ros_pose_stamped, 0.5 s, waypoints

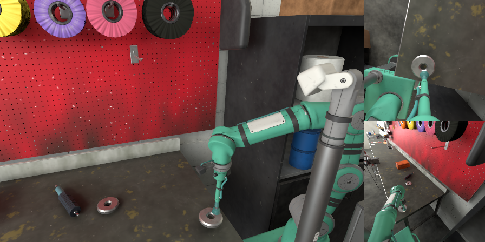R 211 301 48, 4 1 -100, 91 40 4, 0. Camera -399 651 703, 88 -31 -38, -33 -94 0
pose: {position: {x: 0.2109, y: 0.3011, z: 0.0476}, orientation: {x: 0.546, y: 0.837, z: 0.015, w: 0.014}}
gripper: {position: 0.0000}

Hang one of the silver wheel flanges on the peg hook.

pose: {position: {x: 0.2957, y: 0.3378, z: 0.1459}, orientation: {x: 0.557, y: 0.810, z: 0.115, w: 0.142}}
